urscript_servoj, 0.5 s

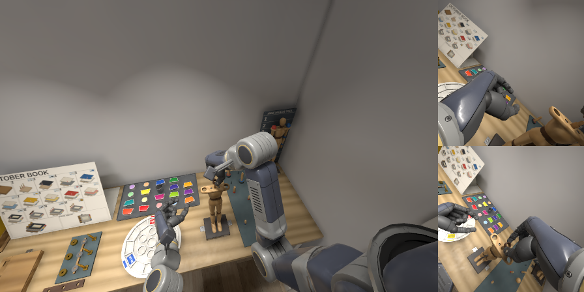R joints -11 29 -1 118 13 -111 -3, 438 -75 1173, -4 7 -100, 90 43 -1, 4, tips 15 32 125, 16 58 126, 6 45 64, -10 42 57, -22 41 52. L joints 10 -29 -33 111 -72 -22 138, 428 50 1077, 72 -61 -34, -65 -76 0, 17, tips 15 -24 124, 15 -69 126, 6 -43 75, -10 -40 66, -22 -39 60. Torso joints 768. Base. Camera 113 -18 1634, 71 -16 -69, -21 -98 0
servoj([-0.1971, 0.5075, -0.0184, 2.0592, 0.2224, -1.9386, -0.0482]) # right
rq_move(245) # right
set_thumb([0.015, 0.032, 0.125]) # right
set_index([0.016, 0.058, 0.126]) # right
set_middle([0.006, 0.045, 0.064]) # right
set_ring([-0.010, 0.042, 0.057]) # right
set_little([-0.022, 0.041, 0.052]) # right
servoj([0.1673, -0.5143, -0.5722, 1.9444, -1.2625, -0.3891, 2.4052]) # left
rq_move(210) # left
set_thumb([0.015, -0.024, 0.124]) # left
set_index([0.015, -0.069, 0.126]) # left
set_middle([0.006, -0.043, 0.075]) # left
set_ring([-0.010, -0.040, 0.066]) # left
set_little([-0.022, -0.039, 0.060]) # left
set_torso([0.768])
set_base([0.000, 0.000, 0.0000])

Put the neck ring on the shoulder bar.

servoj([-0.1934, 0.4452, -0.0188, 2.0550, 0.2189, -1.8732, -0.0632]) # right
rq_move(255) # right
set_thumb([0.016, 0.042, 0.122]) # right
set_index([0.017, 0.048, 0.123]) # right
set_little([-0.021, 0.041, 0.052]) # right
set_little([-0.021, -0.039, 0.060]) # left
set_base([0.000, 0.000, -0.0002])
